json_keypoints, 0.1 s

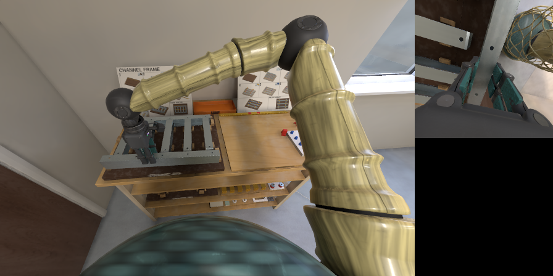R 459 229 114, -2 0 -100, -100 -9 2, 29. Base. Head 0 46. Camera 131 1 554, 70 0 -72, 0 -100 0
{"arm": {"points": [461.6, 228.3, 234.1, 483.8, 231.0, 113.7, 435.0, 226.6, 114.6]}, "base": [0.0, 0.0, 0.000], "head": [0.000, 0.800]}

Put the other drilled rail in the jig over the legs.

{"arm": {"points": [461.6, 233.7, 231.0, 469.7, 234.6, 110.8, 449.5, 232.8, 111.1]}}
